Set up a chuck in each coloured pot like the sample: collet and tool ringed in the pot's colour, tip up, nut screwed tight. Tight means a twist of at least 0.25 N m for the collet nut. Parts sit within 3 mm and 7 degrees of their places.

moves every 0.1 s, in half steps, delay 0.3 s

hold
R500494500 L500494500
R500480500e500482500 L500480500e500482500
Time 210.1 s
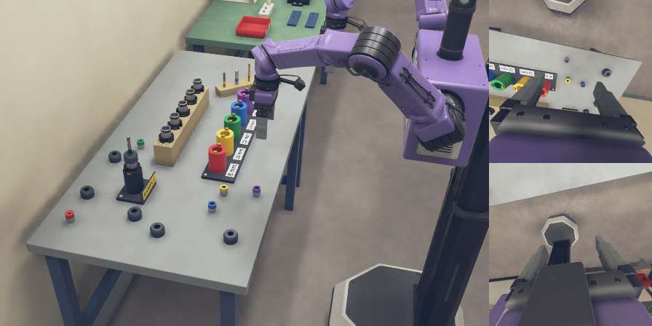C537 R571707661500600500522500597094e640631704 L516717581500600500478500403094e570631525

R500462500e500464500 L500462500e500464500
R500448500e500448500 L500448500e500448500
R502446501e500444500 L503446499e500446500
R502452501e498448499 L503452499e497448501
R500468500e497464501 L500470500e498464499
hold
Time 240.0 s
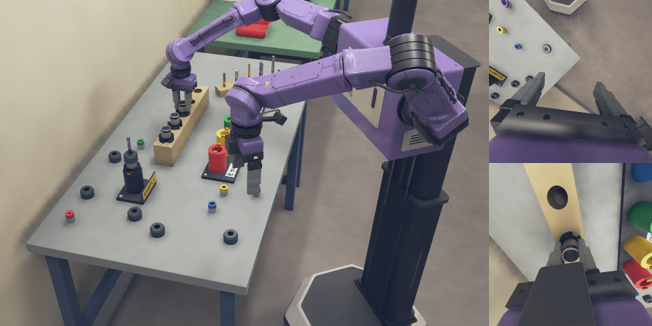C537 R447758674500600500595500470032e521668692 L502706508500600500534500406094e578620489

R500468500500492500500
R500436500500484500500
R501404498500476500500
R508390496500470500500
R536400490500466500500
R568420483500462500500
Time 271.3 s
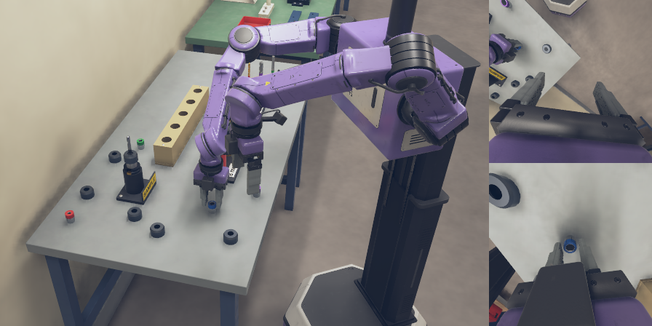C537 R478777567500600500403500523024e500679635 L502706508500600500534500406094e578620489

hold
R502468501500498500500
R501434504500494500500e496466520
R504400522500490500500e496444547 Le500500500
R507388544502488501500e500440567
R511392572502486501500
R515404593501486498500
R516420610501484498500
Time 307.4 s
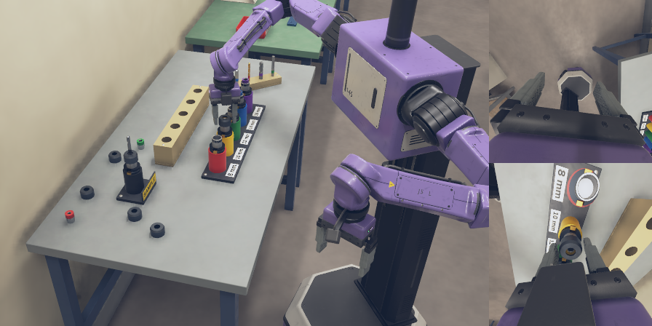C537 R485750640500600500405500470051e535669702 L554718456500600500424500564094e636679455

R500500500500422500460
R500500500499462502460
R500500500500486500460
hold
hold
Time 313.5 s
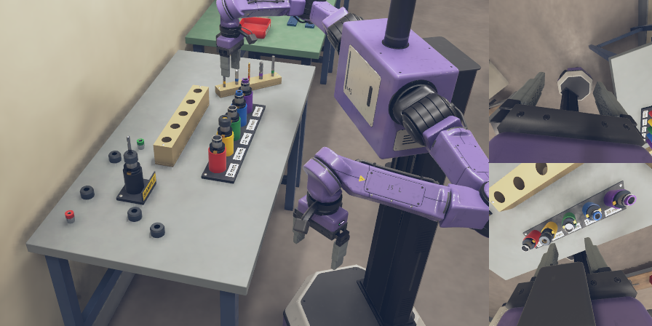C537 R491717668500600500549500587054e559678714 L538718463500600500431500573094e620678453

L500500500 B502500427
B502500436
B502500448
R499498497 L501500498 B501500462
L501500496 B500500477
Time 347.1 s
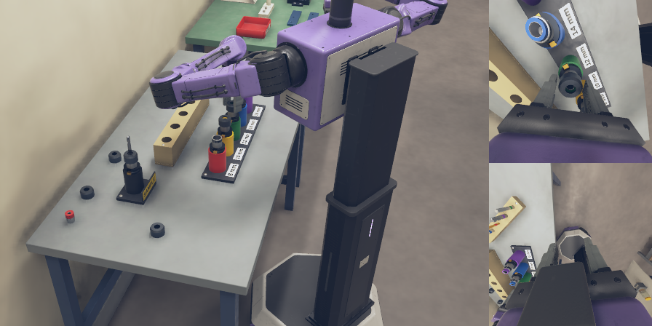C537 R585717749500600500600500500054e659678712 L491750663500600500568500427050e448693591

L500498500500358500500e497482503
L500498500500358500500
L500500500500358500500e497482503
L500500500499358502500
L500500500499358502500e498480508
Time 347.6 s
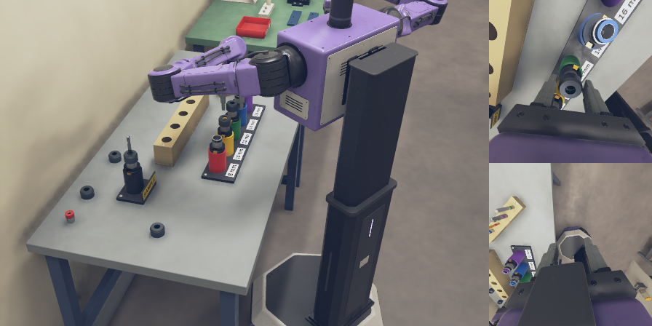C537 R585717749500600500600500500054e659678712 L491750663500600500598500520050e447688592

L500498500499358502500e498482506
L500498500500358500500
L501498498500360500500e497482501
L500500500502360501500
L501500498500360500500e498476506
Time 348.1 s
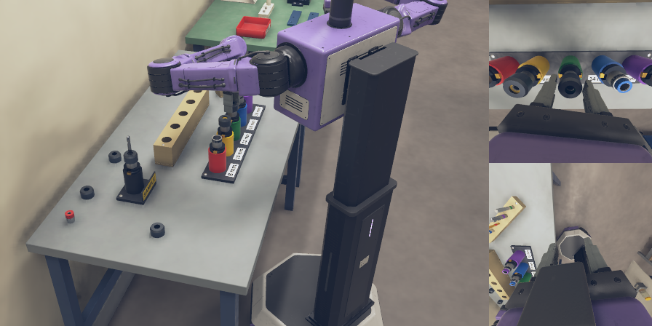C537 R585718749500600500600500500054e659678712 L491750663500600500532500595050e447684593

L500498500500358500500e498474506
L500498500500358500500e500480506
L500498500500358500500
L500500500500358500500e500476506
L500500500500384500500
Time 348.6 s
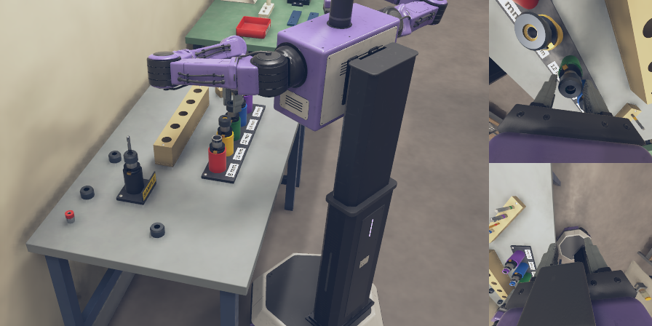C537 R585718749500600500600500500054e659678712 L491750663500600500434500575050e446679594

L500500500500424500460
L500498500500464500460
L500500500500486500460
hold
L500500500500500500500
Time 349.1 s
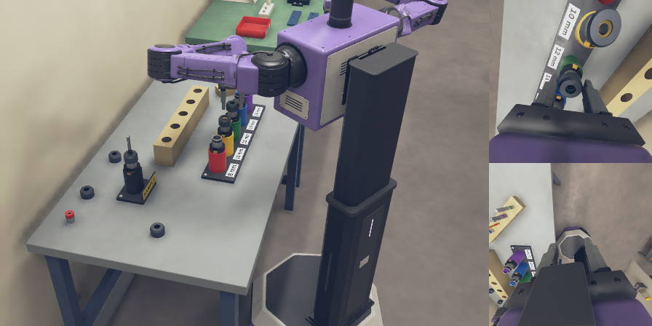C537 R585718749500600500600500500054e659678712 L491750663500600500400500493041e446674595

L500500500500530500500e499514496
L500500500500576500500
L500500500500618500500e499526491
L500500500500638500500
L500500500500642500500e499524491
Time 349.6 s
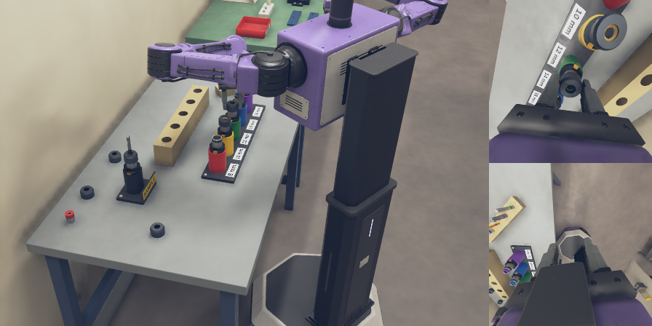C537 R585717749500600500600500500054e659678712 L491750663500600500401500489041e446674595

L500500500500644500500e500522494
L500500500500644500500e500526492
L500500500500644500500
L500500500500644500500e502522494
L500500500498644499500e502526494
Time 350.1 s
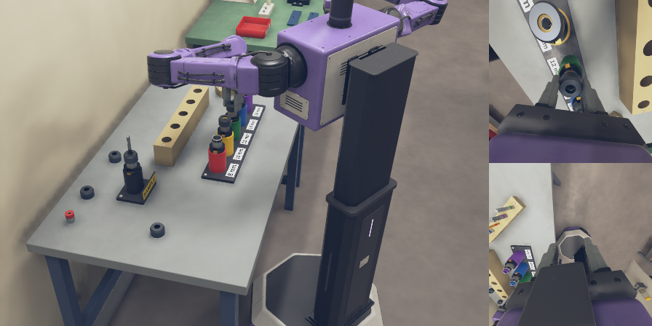C537 R585718749500600500600500500054e659678712 L491750663500600500433500575041e446679594

L500500500498644499500
L500500500498642499500e503524497
L500500500500642500500
L500500500500644500500e504524495
L500500500500644500500
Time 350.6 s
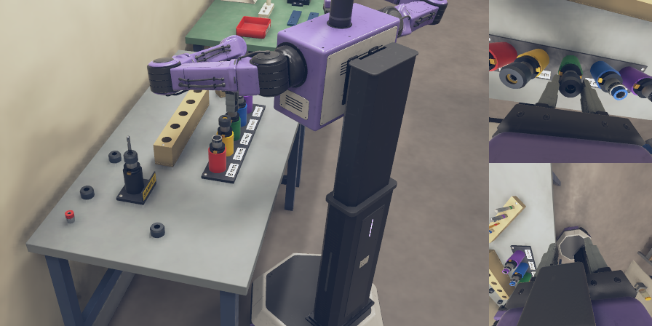C537 R585718749500600500600500500054e659678712 L491750663500600500533500594041e447684593

L500500500500644500500e504526493
L500500500500644500500
L500500500500644500500e506526495
L500500500500644500500
L500500500500642500500e508528496
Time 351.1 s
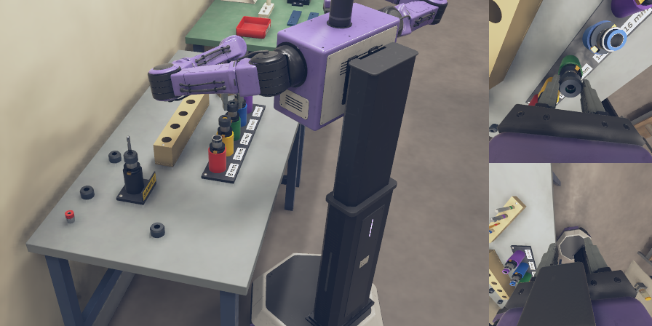C537 R585717749500600500600500500054e659678712 L491750663500600500598500517041e447688592

L500500500500614500500
L500500500500568500500
hold
hold
hold
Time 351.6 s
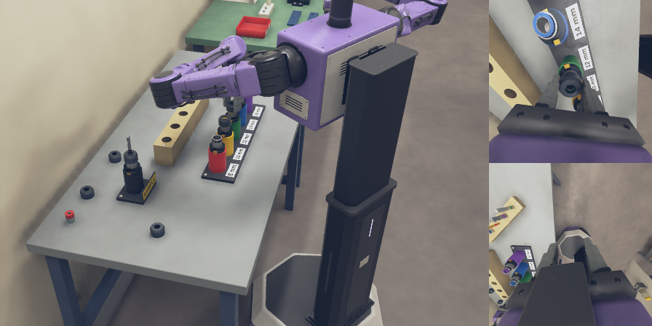C537 R585718749500600500600500500054e659678712 L491750663500600500565500424041e449693591

L500500500500500500514
L500500500500500500509
hold
hold
hold
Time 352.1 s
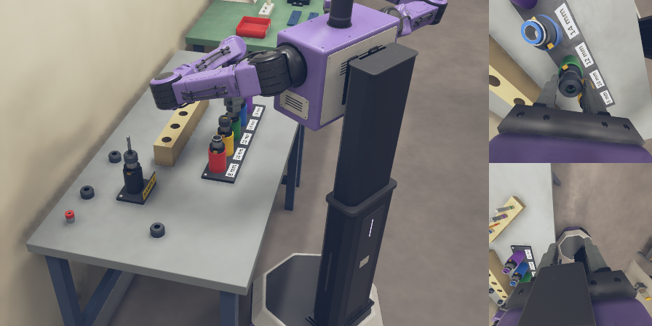C537 R585718749500600500600500500054e659678712 L491750663500600500556500417056e449694591

L500500500500472500500
L500500500500426500500e497488503
L500500500500384500500
L500500500500364500500e496482505
L500498500500360500500
L500498500500358500500e497482503
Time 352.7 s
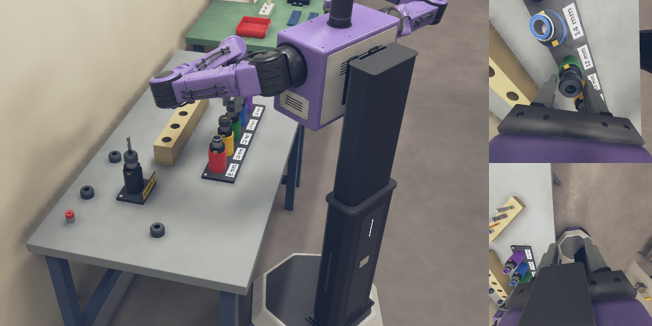C537 R585718749500600500600500500054e659678712 L491750663500600500574500433050e448693591

L500500500499358502500
L500500500499358502500e495480503
L500500500499358502500
L500498500502358501500e496480501
L500498500502358501500e497480503
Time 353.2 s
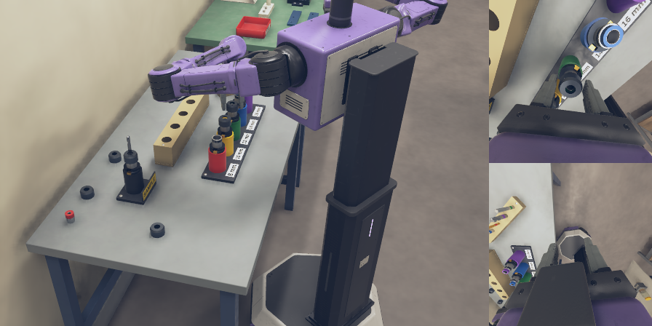C537 R585717749500600500600500500054e659678712 L491750663500600499595500530050e447688592

L501500498500360500500
L500500500500360500500e497480503
L500500500500358500500
L500500500500358500500e499482504
L500500500500358500500
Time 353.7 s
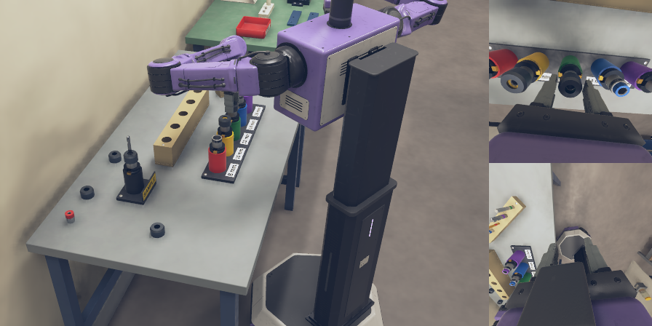C537 R585718749500600500600500500054e659678712 L491750663500600500522500598050e447684593

L501500498500358500500e499482504
L500500500500358500500
L501500498500358500500e500480506
L500498500500360500500e500476506
L500500500500384500500
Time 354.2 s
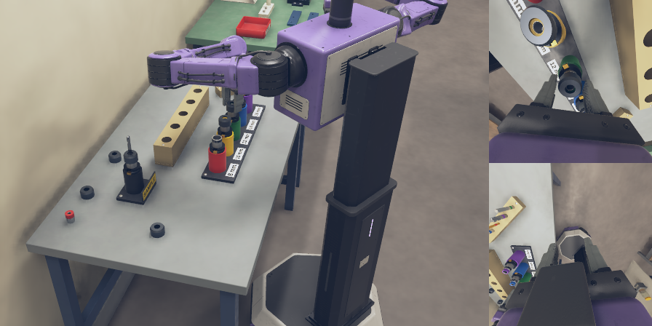C537 R585718749500600500600500500054e659678712 L491750663500600500426500567050e446679594

L500500500500424500460
L500500500500464500460
L500500500500488500460
hold
hold
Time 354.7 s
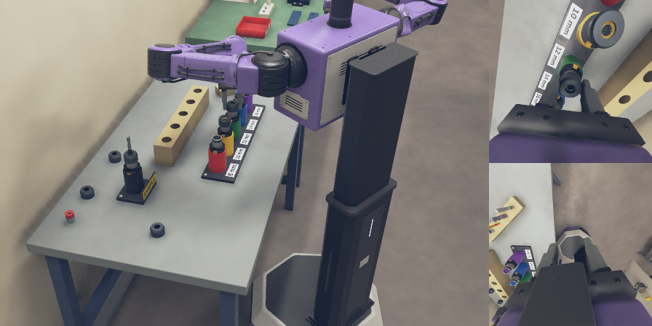C537 R585717749500600500600500500054e659678712 L491750663500600500401500490041e446674595

L500500500500530500500e499514496
L500500500500574500500
L500500500500616500500e499526491
L500500500500638500500
L500500500500642500500e500528492
L500500500500644500500
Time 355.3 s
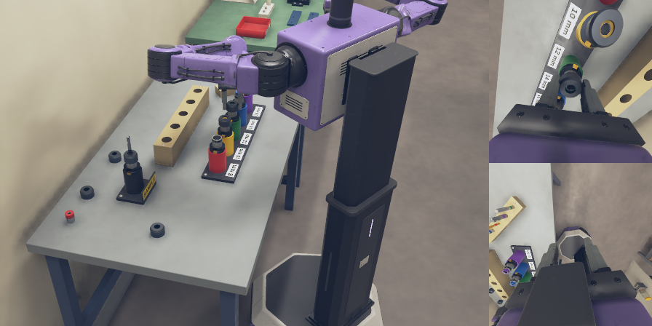C537 R585717749500600500600500500054e659678712 L491750663500600500400500502041e446675595

L500500500500644500500e500526492
L500500500498644499500
L500500500498644499500e502528494
L500500500498644499500
L500500500500644500500e502526492
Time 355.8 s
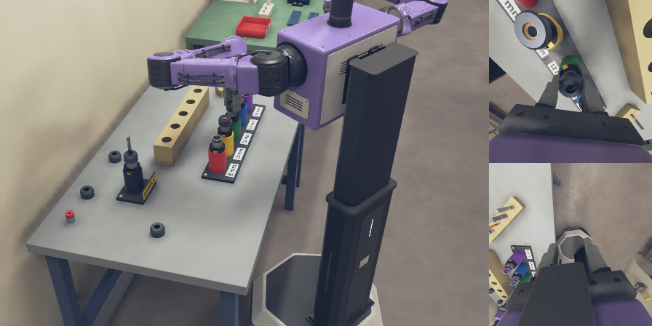C537 R585717749500600500600500500054e659678712 L491750663500600500451500587041e446680594

L500500500500642500500
L500500500500642500500e502524492
L500500500500644500500
L500500500500644500500e504528493
L500500500500644500500
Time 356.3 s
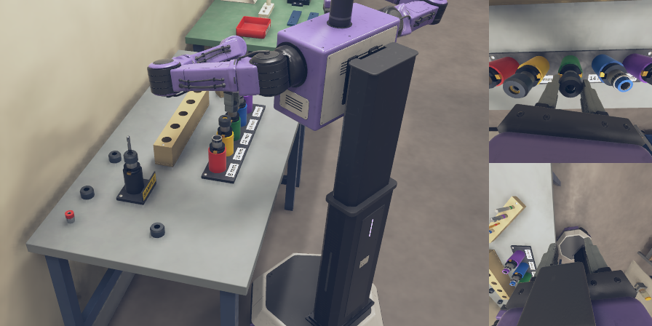C537 R585717749500600500600500500054e659678712 L491750663500600500552500585041e447685593

L500500500500644500500e506526495
L500500500500644500500
L500500500500644500500e507524498
L500500500500642500500
L500500500500614500500e505520497
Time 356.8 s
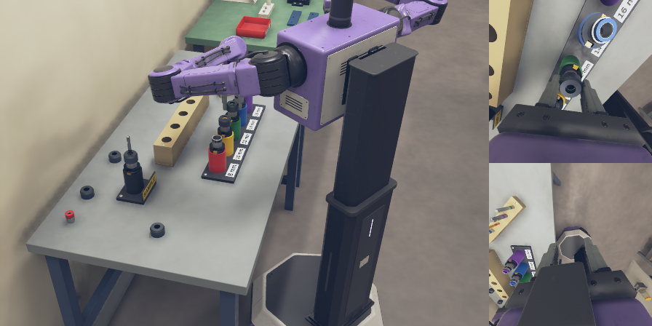C537 R585718749500600500600500500054e659678712 L491750663500600500600500496041e448690591

L500500500500568500500
hold
L500500500499506502500
hold
hold
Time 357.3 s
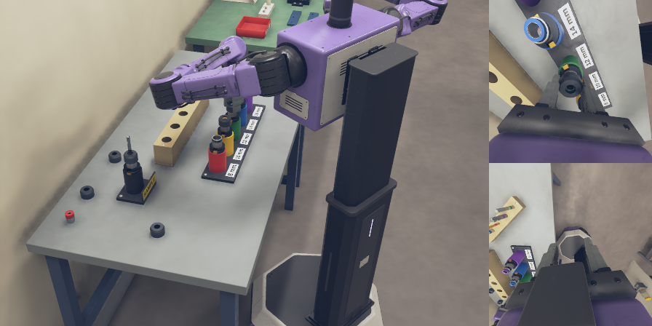C537 R585718749500600500600500500054e659678712 L491750663500600500558500419041e449694590

L500500500500500500515
L500500500500500500509
hold
hold
hold
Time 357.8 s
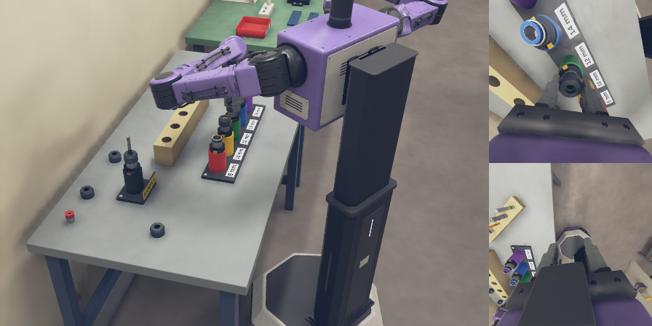C537 R585718749500600500600500500054e659678712 L491750663500600500556500417054e449694591

L500500500500470500500
L500500500500426500500e497490501
L500498500502384501500
L500498500502364501500e496482501
L500498500502360501500
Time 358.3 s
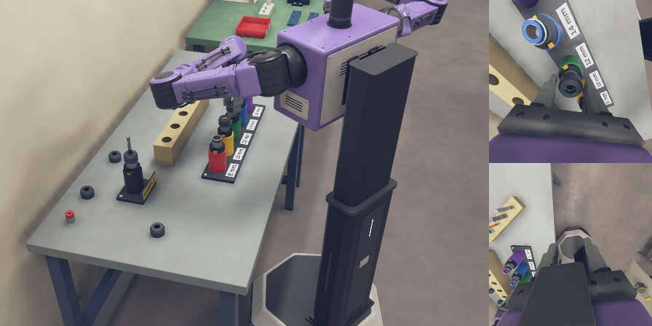C537 R585718749500600500600500500054e659678712 L491751663500600500562500422050e449693591

L500500500500358500500e496482505
L500500500500358500500
L500500500500358500500e496480505
L500500500500358500500e497482503
L501500498500358500500
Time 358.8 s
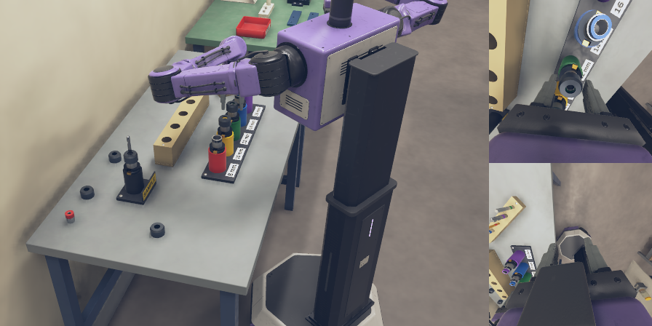C537 R585718749500600500600500500054e659678712 L491750663500600500600500509050e448689591

L500500500500358500500e497482503
L500498500500360500500
L500500500500360500500e498482506
L500498500500358500500
L500500500500358500500e498478506
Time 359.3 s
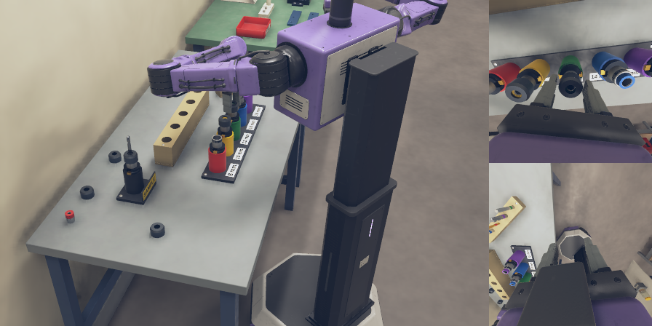C537 R585718749500600500600500500054e659678712 L491751663500600500541500591050e447685592

L500500500500358500500e499482504
L501500498500358500500
L500500500500358500500e500480506
L500498500500358500500
L500500500500360500500e500480506
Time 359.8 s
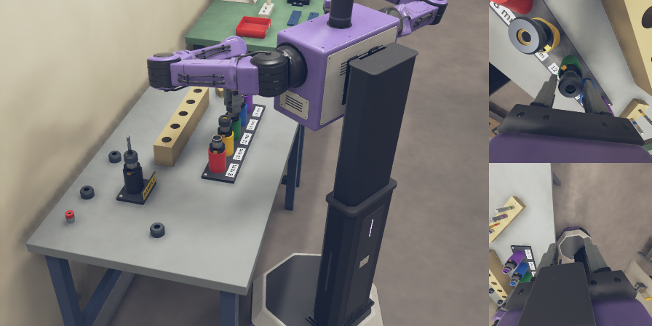C537 R585717749500600500600500500054e659678712 L491751663500600500442500581050e446680594

L500498500500384500500
L500500500500424500460
L500500500500464500460
L498500499500488500460
L500500500500496500490
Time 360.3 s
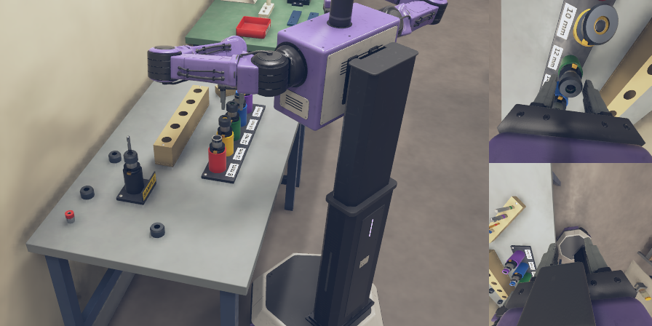C537 R585718749500600500600500500054e659678712 L491750663500600500400500497050e446675595

L500500500500500500490
L500500500500530500490e499512496
L500500500500576500500
L500500500500618500500e500524494
L500500500500638500500
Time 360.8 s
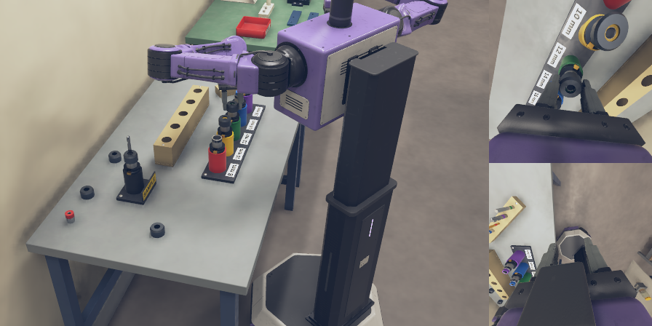C537 R585718749500600500600500500054e659678712 L491750663500600500401500487041e446674595

L500500500500642500500e500524494
L500500500500642500500e500522494
L500500500500642500500e502526494
L500500500500644500500
L500500500500644500500e502522494
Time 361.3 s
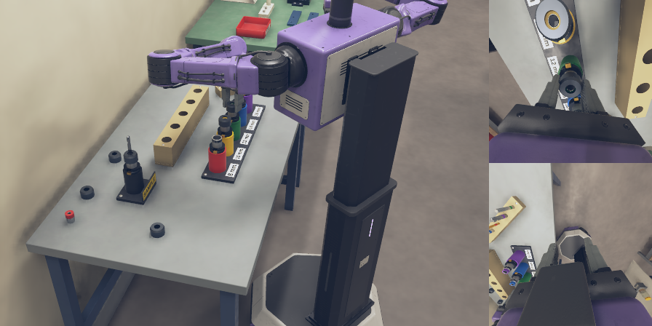C537 R585718749500600500600500500054e659678712 L491750663500600500426500567041e446678594

L500500500500644500500e502522494
L500500500500644500500e502528492
L500500500500644500500
L500500500500644500500e504524495
L500500500500644500500
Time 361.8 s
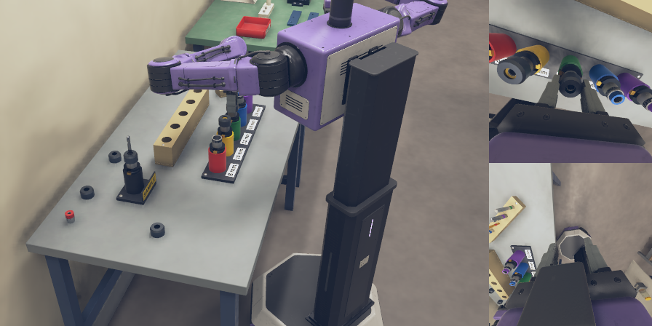C537 R585718749500600500600500500054e659678712 L491751663500600500522500597041e447683593

L500500500500644500500e505524497
L500500500500644500500
L500500500500642500500e505522497
L500500500499642502500e506526495
L500500500499644502500
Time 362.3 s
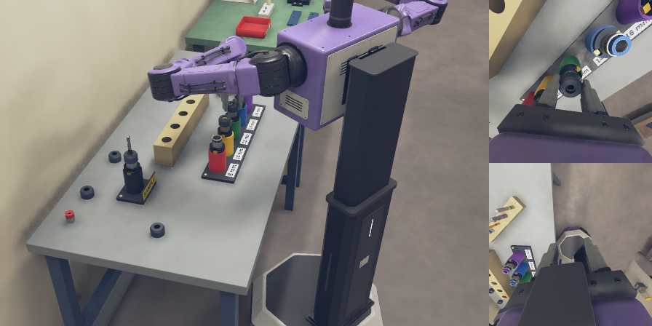C537 R585718749500600500600500500054e659678712 L491751663500600500596500528041e447688592

L500500500500644500500e507524498
L500500500500614500500
L500500500500568500500
hold
hold
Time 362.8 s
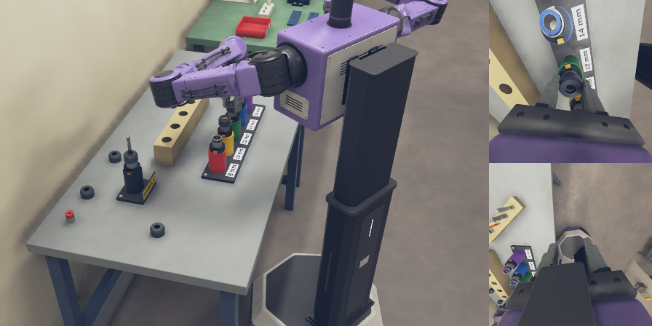C537 R585718749500600500600500500054e659678712 L491751663500600500571500430041e448692591

hold
L500500500500500500514
L500500500500500500513
hold
hold
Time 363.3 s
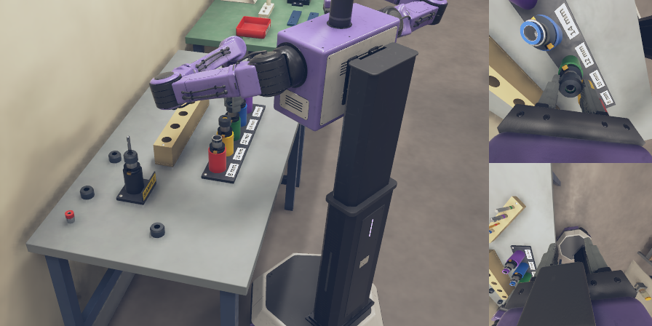C537 R585718749500600500600500500054e659678712 L491751663500600500556500417041e449694591

hold
L500478500
L500444500
L493404496500486500500e487442502
L481374486499464502500e482420490
L459364471500442500500e481412465
L437368453500430500500e481412431
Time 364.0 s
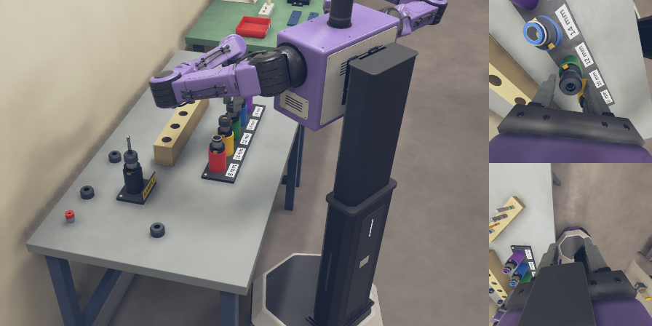C537 R585718749500600500600500500054e659678712 L491748663500600500556500417054e448692591

L413394436500424500500e486428404
L394420421498420499500e497442382
L380452413498416499500e506466372
L373476409498412499505e517482371
L370500406498408499500e526496376
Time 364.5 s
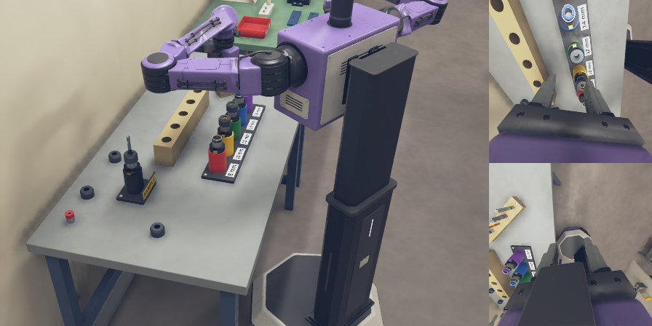C537 R585717749500600500600500500054e659678712 L482721657500600501583501444054e444675581

L370516406498404499500e531504384
L370528406500400500500
L372536406499400502500
L374546407497398501500
L375552409497400501504
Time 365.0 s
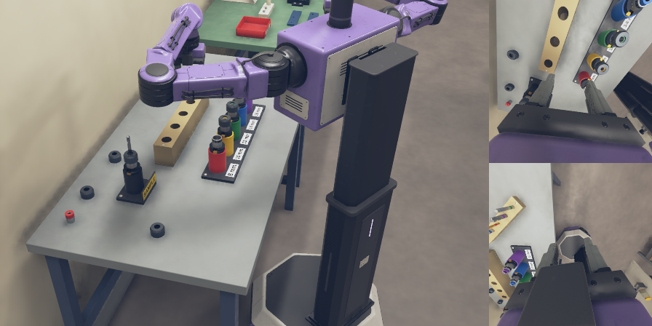C537 R585718749500600500600500500054e659678712 L456716638500600500600500505059e448671555

L377560410497400501500
L380564413499400502500
L382568414499400502500
L384572414499402502500
L386578415499408502500
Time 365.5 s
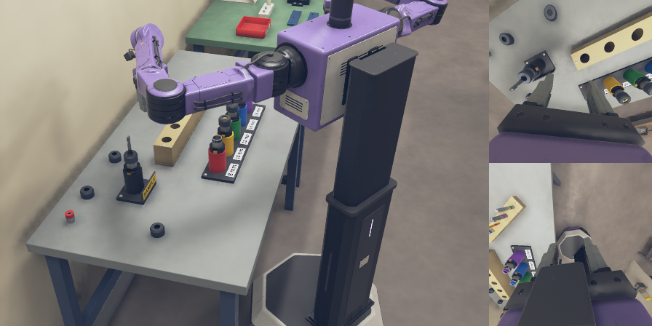C537 R585717749500600500600500500054e659678712 L429725619500600500570500571063e455672539

L387584417499410502500
L391588420499414502500
L394594423499418502500
L399600427499424502500
L408608432499432504500e476532551
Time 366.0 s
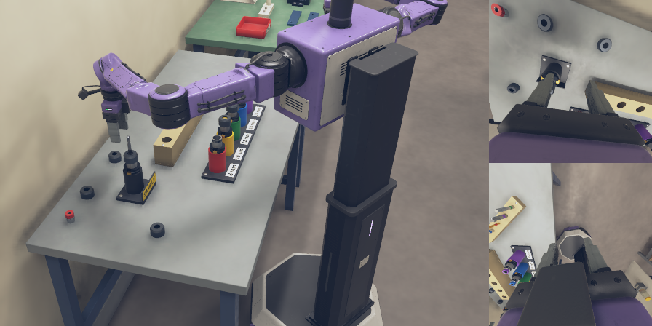C537 R585717749500600500600500500054e659678712 L404741601501600500507500600063e456674537

L427602446499444504500
L450588464501458504500
L472560481501474504500
L488534492
L497514497499496502500
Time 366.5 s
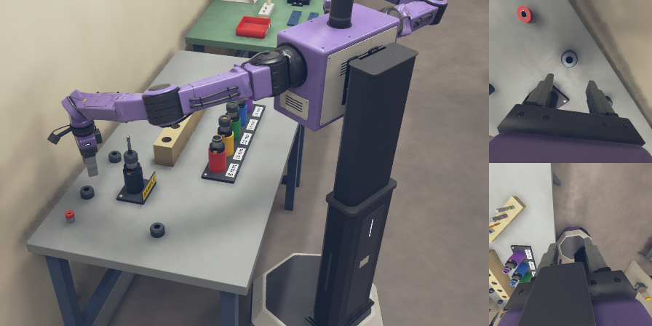C537 R585717749500600500600500500054e659678712 L384762586501600500454501589063e451679546

L500504500
hold
hold
L497524495500500500497
L497548491500500500493
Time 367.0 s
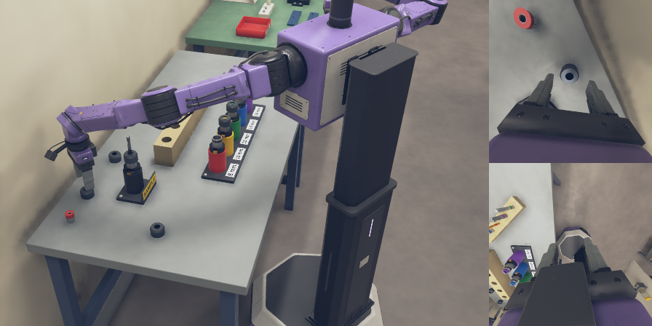C537 R585718749500600500600500500054e659678712 L380770584500600500444500583063e450682550

L499560491
L497554495
L500536500
L501520498
hold
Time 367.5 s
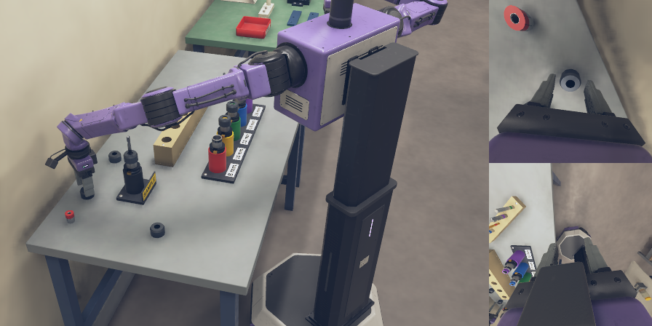C537 R585717749500600500600500500054e659678712 L380778582500600500444500583056e449684553

hold
L500500500
L499500502500500500460
L499500502500500500460
L500500500500500500460
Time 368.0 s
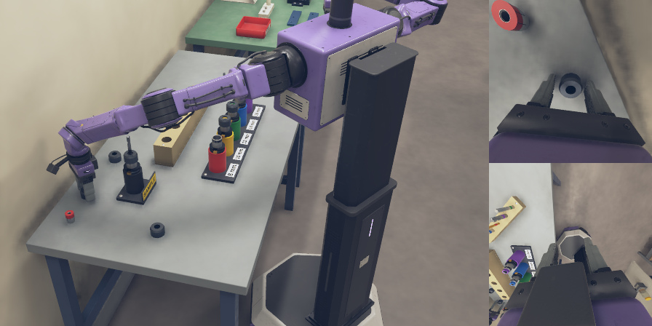C537 R585718749500600500600500500054e659678712 L380781582500600500444500583056e449686555

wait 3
L500466500500488500500
L501430503500476500500
L511390512500460500500
L528374523500448500500
L550372543500440500500
